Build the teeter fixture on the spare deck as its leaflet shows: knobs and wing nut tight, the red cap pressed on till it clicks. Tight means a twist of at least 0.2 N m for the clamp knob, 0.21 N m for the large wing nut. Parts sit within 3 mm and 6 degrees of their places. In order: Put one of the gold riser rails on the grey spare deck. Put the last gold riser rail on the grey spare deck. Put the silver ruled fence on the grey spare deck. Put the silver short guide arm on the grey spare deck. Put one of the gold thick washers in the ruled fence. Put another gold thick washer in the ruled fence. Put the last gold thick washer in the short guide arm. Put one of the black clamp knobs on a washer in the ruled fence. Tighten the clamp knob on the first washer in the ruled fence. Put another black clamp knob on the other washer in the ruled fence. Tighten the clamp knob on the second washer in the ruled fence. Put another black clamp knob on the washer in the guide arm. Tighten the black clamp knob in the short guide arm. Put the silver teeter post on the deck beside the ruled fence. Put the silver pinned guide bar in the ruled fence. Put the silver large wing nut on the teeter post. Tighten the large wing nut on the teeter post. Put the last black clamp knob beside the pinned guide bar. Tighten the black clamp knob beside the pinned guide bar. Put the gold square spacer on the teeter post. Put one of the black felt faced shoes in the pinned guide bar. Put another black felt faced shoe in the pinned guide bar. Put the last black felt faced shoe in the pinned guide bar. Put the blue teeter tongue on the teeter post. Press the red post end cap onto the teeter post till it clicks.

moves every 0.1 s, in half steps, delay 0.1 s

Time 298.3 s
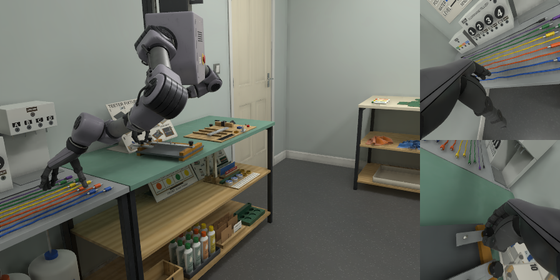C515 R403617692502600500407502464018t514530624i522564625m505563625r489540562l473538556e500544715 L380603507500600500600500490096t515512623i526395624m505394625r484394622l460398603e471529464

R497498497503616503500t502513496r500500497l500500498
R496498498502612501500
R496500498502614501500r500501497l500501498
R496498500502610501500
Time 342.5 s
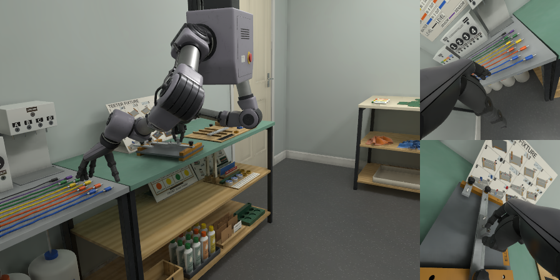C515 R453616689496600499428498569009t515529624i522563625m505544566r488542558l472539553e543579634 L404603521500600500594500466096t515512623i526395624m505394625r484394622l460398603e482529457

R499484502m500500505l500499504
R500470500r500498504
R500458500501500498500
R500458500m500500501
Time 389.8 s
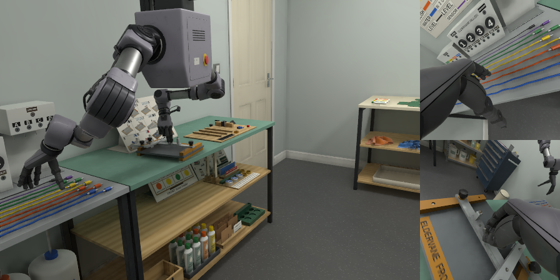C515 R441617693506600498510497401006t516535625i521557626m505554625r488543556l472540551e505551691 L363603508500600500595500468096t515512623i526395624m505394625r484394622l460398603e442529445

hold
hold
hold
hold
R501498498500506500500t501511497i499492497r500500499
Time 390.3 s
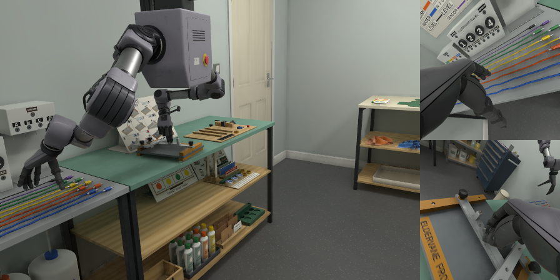C515 R441617693506600498510497401006t516535625i521557626m505554625r488543556l472540551e505550692 L363603508500600500595500468096t515512623i526395624m505394625r484394622l460398603e442529445

R501498498500516500500t501512497
R500500500500538500500t501513497
R500500500500562500500m500497499
R500500500499576502500t503514496
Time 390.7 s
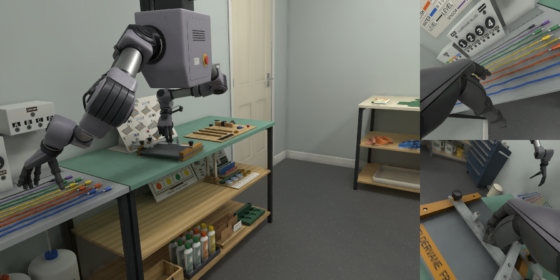C515 R441617693506600497490498401006t514534625i521557625m505555625r488543556l472540551e508545695 L363603508500600500595500468096t515512623i526395624m505394625r484394622l460398603e442529445

R500500500499584502500
R500500500499576502500
R500500500499556502500
R499500497499542502500
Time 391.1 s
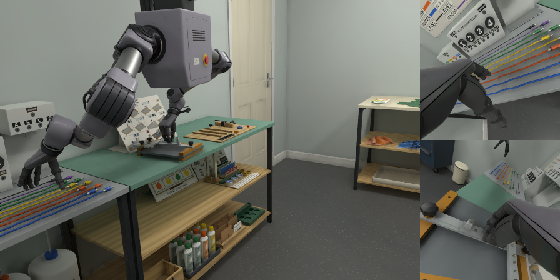C515 R441617693503600495439498421006t515535625i521557625m505555626r488543556l472540551e513519706 L363603508500600500595500468096t515512623i526395624m505394625r484394622l460398603e442529445

R499500497499538502500t502511496i499494497
R499500497499538502500t503513496
R498500499500538500500m500495498
R499500502500538500500
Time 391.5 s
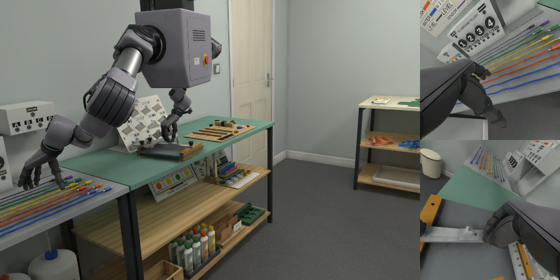C515 R441617693501600494418497442006t515534625i521555624m505555626r488543556l472540551e501501713 L363603508500600500595500468096t515512623i526395624m505394625r484394622l460398603e442529445

R497502501500534500500
R498502499498520499500
R498500499498508499500
hold
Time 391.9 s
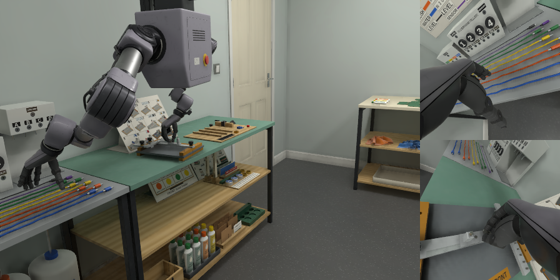C515 R441617693500600494409498459005t516535625i521555624m505555625r488543556l472540551e495497715 L363603508500600500595500468096t515512623i526395624m505394625r484394622l460398603e442529445

hold
hold
R500500500500500500500t500513496
hold
hold
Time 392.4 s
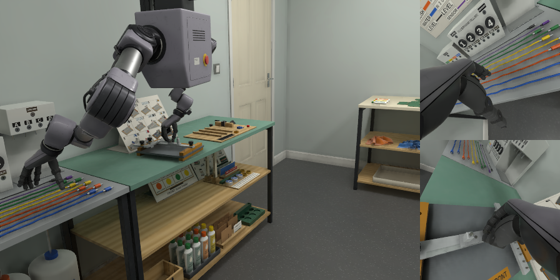C515 R441617693501600494409498460005t516535625i521555624m505555625r488543556l472540551e494497715 L363603508500600500595500468096t515512623i526395624m505394625r484394622l460398603e442529445

hold
Rt500509497i500496499m500497498
Rt500503500i500499500m500499500
Rt500499500i500501500m500501500
hold
Rt500499500i500501500m500501500
Ri500501500m500501500
Rt500497500i500504500m500504500
Rt500496500
Rt500496499i500502500m500502500
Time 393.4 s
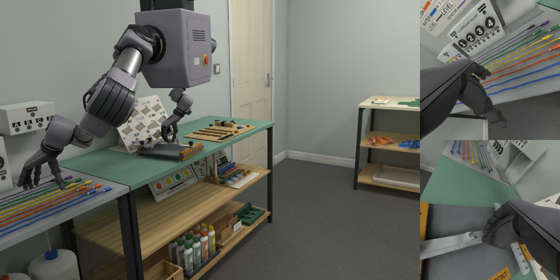C515 R441618693501600494409498460012t516532625i522559625m505558625r488543556l472540551e495497715 L363603508500600500595500468096t515512623i526395624m505394625r484394622l460398603e442529445

Rt500498500i500499500
Rt500501500i500499500m500502500r500499503l500499502
Rt500503500i500500501r500499505l500498505
Ri500501501r500499505l501498506
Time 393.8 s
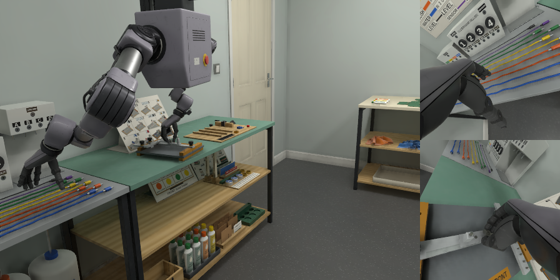C515 R441618693500600494409498460015t516529625i522559625m505560625r488542557l472539552e495497715 L363603508500600500595500468096t515512623i526395624m505394625r484394622l460398603e442529445

Rr500499505l500499505
Ri500501500r500499505l500500504
R500498500t499501500r500499504
R500492500r500499503 L500492500e500492500
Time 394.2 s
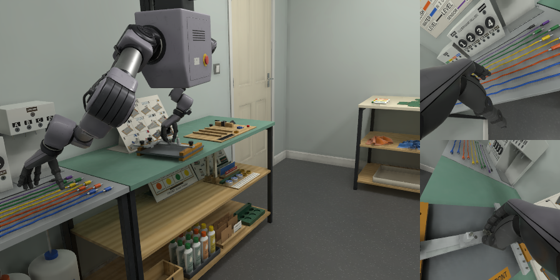C515 R441617693500600494409498460014t516531625i522561625m505562626r489541564l473538558e495497715 L363603507500600500595500468096t515512623i526395624m505394625r484394622l460398603e442529445

R500480500e500480500 L500480500e496476498
R498466499e500466500 L500466500e498464499
R500454500e496456500 L500454500e484438491
R502446501e490450502 L500446500e462406483
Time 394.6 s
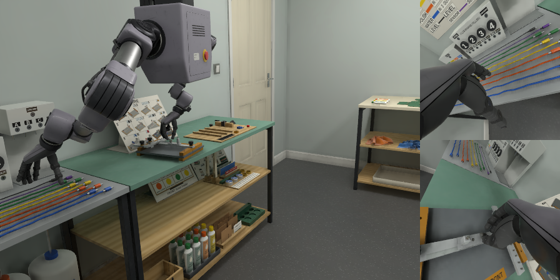C515 R441612693500600494409498460014t515532625i522561625m505562626r489540566l473538559e495493715 L363597508500600500595500468096t515512623i526395624m505394625r484394622l460398603e442525445

R501442498e490448502 L499444497e461408485
R503446499e497452501 L501452498e488442497
R505450502e500456500 L502456501e500458500
R506448501e500456500 L500452500e496452498
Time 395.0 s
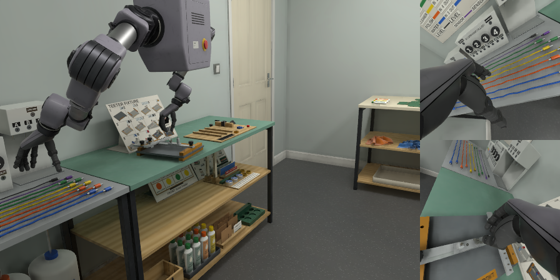C515 R440601693501600493409498459014t515532625i522561625m505562626r489540566l473538559e493482715 L363586508500600500595500468096t515512623i526395624m505394625r484394622l460398603e437508442

R504446500e497454501 L499450497e494448499
R504448500e498454499 L501454498e498454499
R505450502e500456500 L503456499e508464501
R506450501e500456500 L501456498e504462502
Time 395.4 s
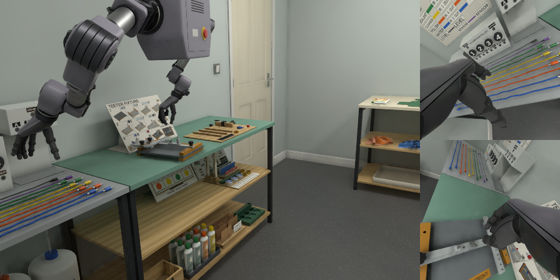C515 R440591693501600493409498459014t515532625i522561625m505562626r489540566l473538559e493472715 L363576508500600500595500468096t515512623i526395624m505394625r484394622l460398603e436497442

R504450500e500458500 L500456500e504462502
R503456499e507460499 L498462499e528490510
R504468502e510470498 L500474500e542516518
R504486502e505486498 L502490501e524512510
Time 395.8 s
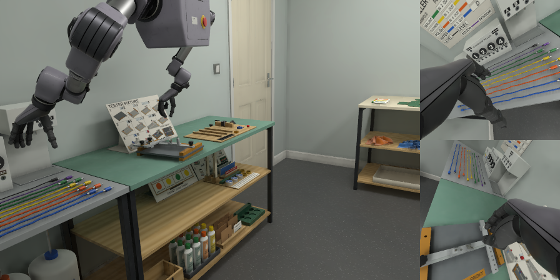C515 R441582693500600494409498460014t515532625i522561625m505562626r489540566l473538559e494462715 L363567507500600500595500468096t515512623i526395624m505394625r484394622l460398603e439491443

L500496500e505502502
hold
hold
hold
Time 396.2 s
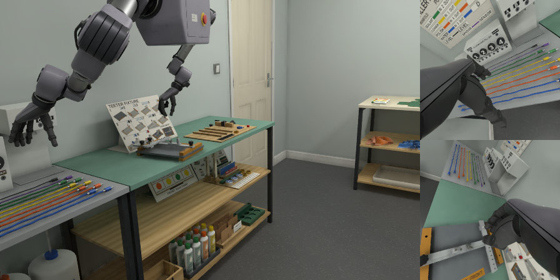C515 R441581693500600494408498460014t515532625i522561625m505562626r489540566l473538559e495461715 L363566507500600500595500468096t515512623i526395624m505394625r484394622l460398603e442493445

R503508503498500505500
R507516505493500510500
R510524502493500510500
R508526501494500508500
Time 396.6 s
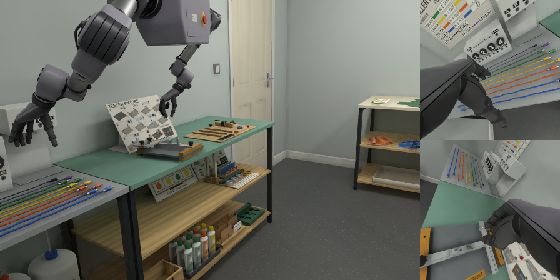C515 R442583693496599491409493460014t515532625i522561625m505562626r489540566l473538559e502465713 L363566508500600500595500468096t515512623i526395624m505394625r484394622l460398603e442493445

R509530500498502505500
R506532501
R503534497502504501500
R503534497503506499500
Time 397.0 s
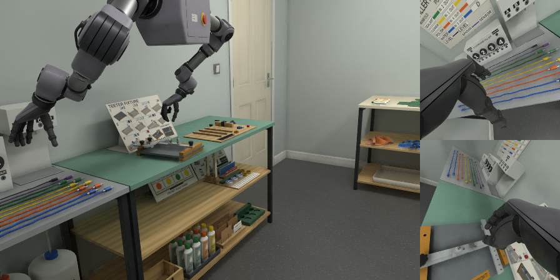C515 R443590693493599489409489461014t515532625i522561625m505562626r489540566l473538559e517480705 L363566508500600500595500468096t515512623i526395624m505394625r484394622l460398603e443493445

R501536498505508498500
R499536497506510496500
R495536496509514495500
R493534497510516493500
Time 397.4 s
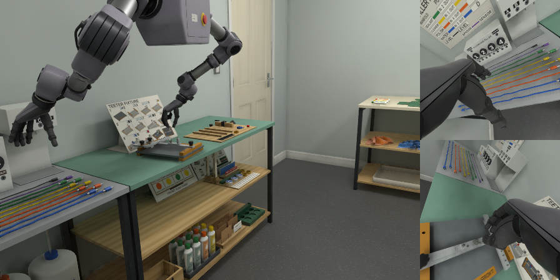C515 R443598692495600492406492467014t515532625i522561625m505562626r489540566l473538559e526496692 L363566507500600500595500468096t515512623i526395624m505394625r484394622l460398603e443493445

R492534494510518491500
R490532493512518492500
R493534495
R498536499503504499500
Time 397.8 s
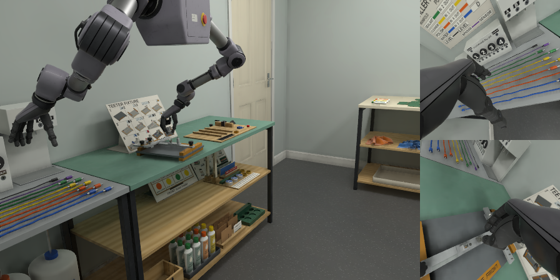C515 R442605691500600499402500479014t515532625i522561625m505562626r489540566l473538559e529512677 L363566507500600500595500468096t515512623i526395624m505394625r484394622l460398603e443493445

R499528502
R500520500
R500512500
hold
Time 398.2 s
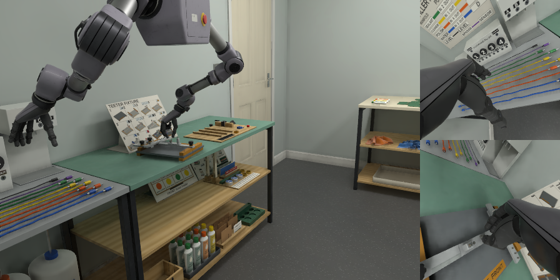C515 R441611692500600499402500480014t515532625i522561625m505562626r489540566l473538559e527518672 L363566507500600500595500468096t515512623i526395624m505394625r484394622l460398603e443493445

hold
hold
R502510501
R500518500
R500520500500504500500
